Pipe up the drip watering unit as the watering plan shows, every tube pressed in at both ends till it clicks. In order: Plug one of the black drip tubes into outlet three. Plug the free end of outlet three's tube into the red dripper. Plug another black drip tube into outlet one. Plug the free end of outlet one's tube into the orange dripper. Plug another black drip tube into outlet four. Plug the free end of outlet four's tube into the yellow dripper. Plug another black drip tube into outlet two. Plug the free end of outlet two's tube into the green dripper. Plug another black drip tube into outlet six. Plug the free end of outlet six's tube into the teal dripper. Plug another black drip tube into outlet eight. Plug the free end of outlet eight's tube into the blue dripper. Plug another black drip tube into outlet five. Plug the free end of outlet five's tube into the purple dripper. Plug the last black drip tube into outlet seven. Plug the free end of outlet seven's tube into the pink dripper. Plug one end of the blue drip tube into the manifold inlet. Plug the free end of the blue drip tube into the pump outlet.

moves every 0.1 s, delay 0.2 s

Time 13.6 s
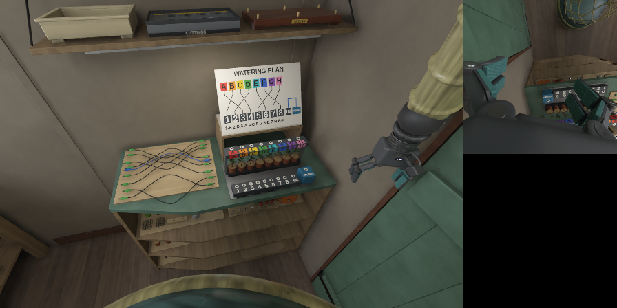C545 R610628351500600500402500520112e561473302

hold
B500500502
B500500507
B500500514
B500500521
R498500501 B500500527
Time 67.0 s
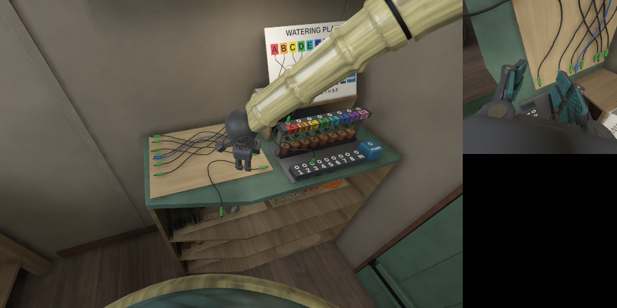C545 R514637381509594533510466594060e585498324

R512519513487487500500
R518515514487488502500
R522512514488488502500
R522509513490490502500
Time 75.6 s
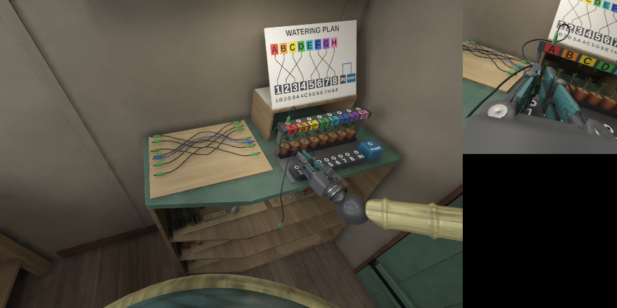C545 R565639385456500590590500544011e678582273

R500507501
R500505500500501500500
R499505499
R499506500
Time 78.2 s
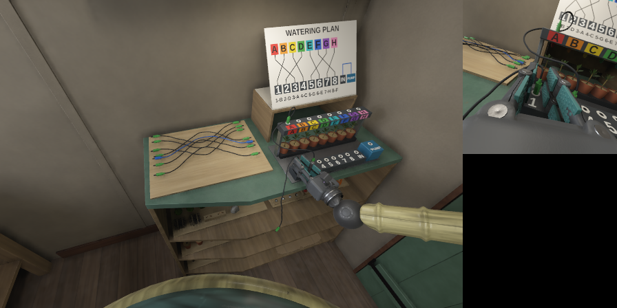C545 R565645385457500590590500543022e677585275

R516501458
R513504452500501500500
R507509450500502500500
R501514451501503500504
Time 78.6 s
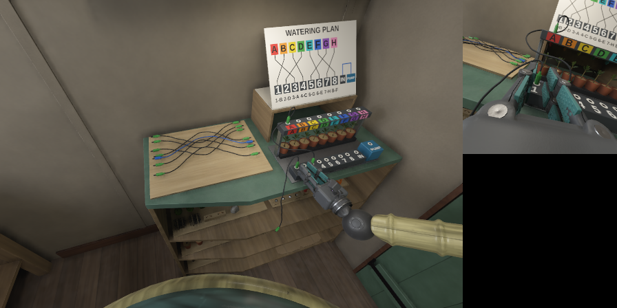C545 R570646371457500590590500543022e682586258

R498525458
R497537467500502500511
R495547480e495524513
R494551490500500500507
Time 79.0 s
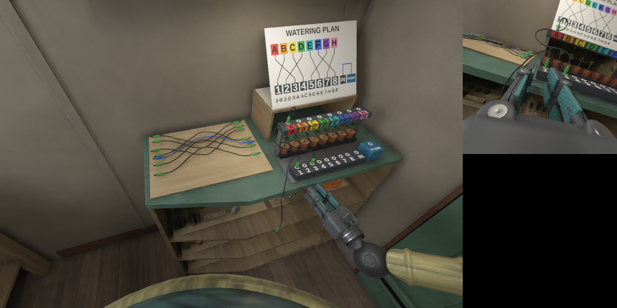C545 R571654352461500592592500539029e683591251

R494553496
R494553498500500500506
R495552498
R495552498500500500506e485532523
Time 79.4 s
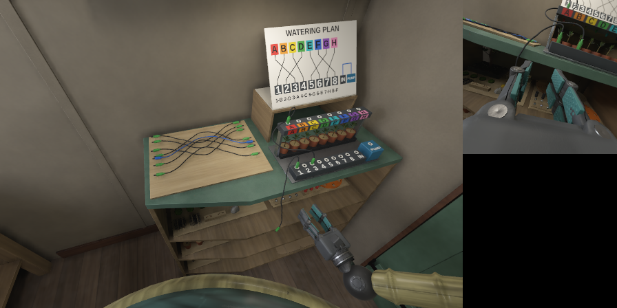C545 R569679347461499592592500539047e679604262

R494552498
R494552498499500499506
R495551498
R495548498499501500504e482531515
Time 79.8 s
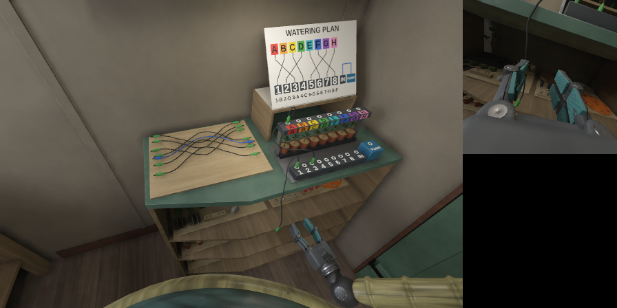C545 R567702346461499592592500539060e671617273

R496540498e484528510
R497531499e487521507
R498521499
R498512499
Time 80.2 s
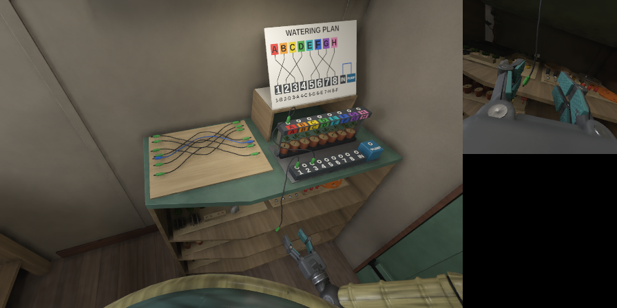C545 R565720346461499592592500539064e664630278

R499505500500500499500
R500502500
R500501500
hold
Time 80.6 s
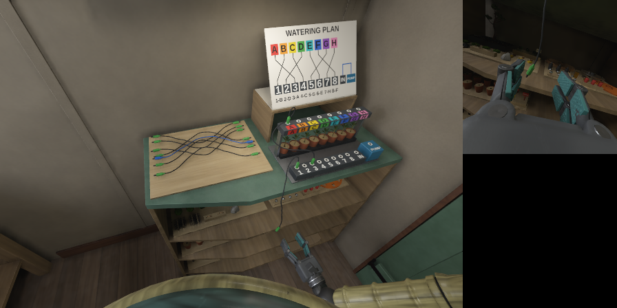C545 R565724346461499592592500539064e662632279

hold
R497499501499505502500
R493498502498510504500
R490497502498514505500
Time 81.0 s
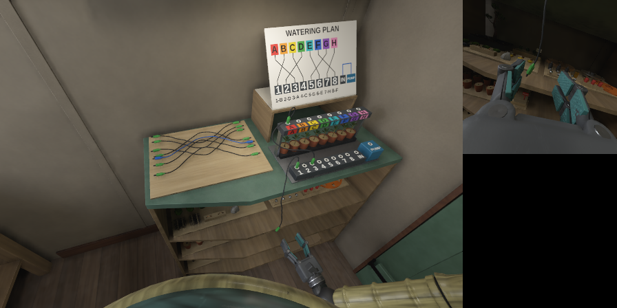C545 R564724346464500593593501536064e662633279

R489497502498516506500
R489498502498517506500
R488498502498517506500
R488497501498517506500
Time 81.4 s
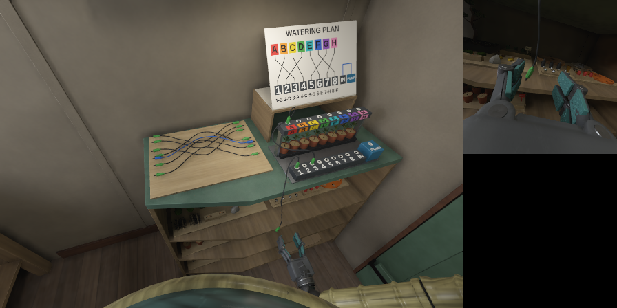C545 R559723347489501599599511511064e657642280

R489497502498517506500e481527500
R489498502498517506500e480528500
R488498501498517506500e478527502
R489497501498517506500e477525502
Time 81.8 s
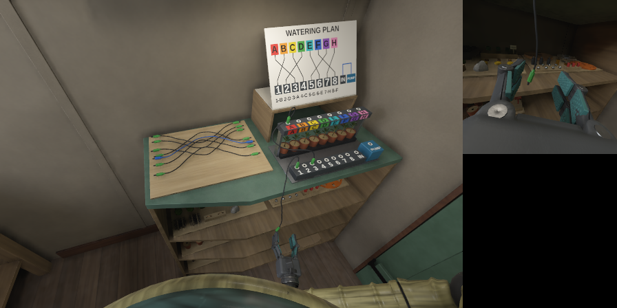C545 R555722348514505599597520485064e649653280

R490497501498516506500
R491498501499513505500
R492499501499510503500
R495499501499507502500
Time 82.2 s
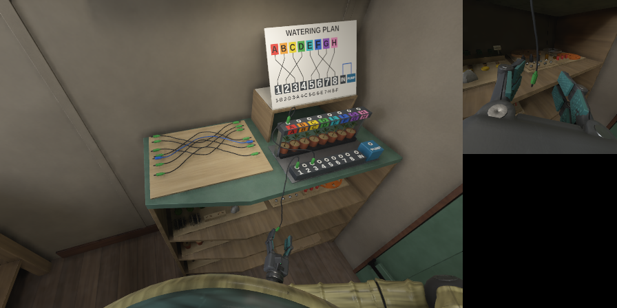C545 R551721349533509594590527466064e640663281

R497499500499504502500
R499499500500502501500
R499499500
hold
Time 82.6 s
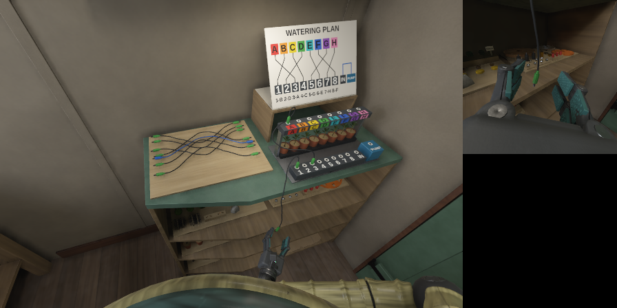C545 R550721349539511591587529459064e636665282

hold
hold
R502500509498499499479
R504500518496499498473
R506501520
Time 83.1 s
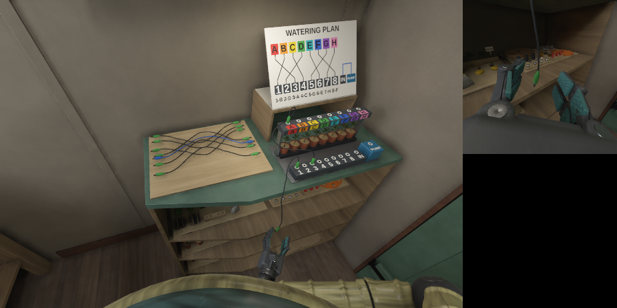C545 R550721349539511591587528460064e636665282

R505502516498499499500
R504501510
R502500506
hold
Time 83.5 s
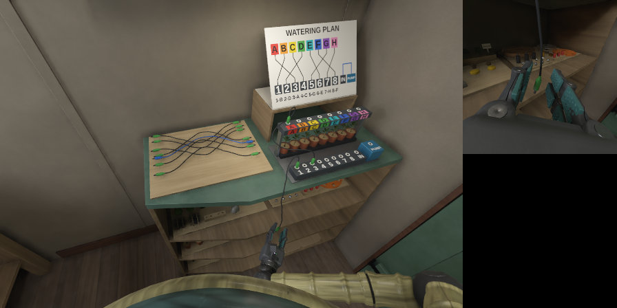C545 R552721357538513591588525460037e637662285

R500500501
hold
hold
R500500500
hold
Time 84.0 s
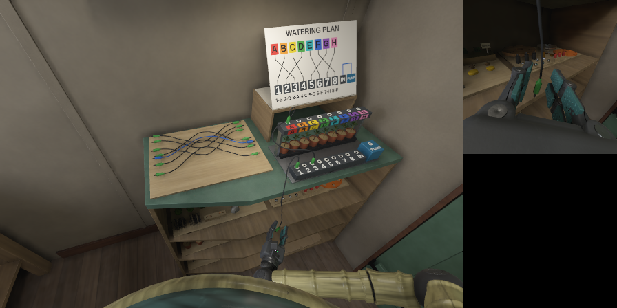C545 R553721358538514591588525460037e637662285

hold
R501500502499500500500
R503500503499500500463
R502500502
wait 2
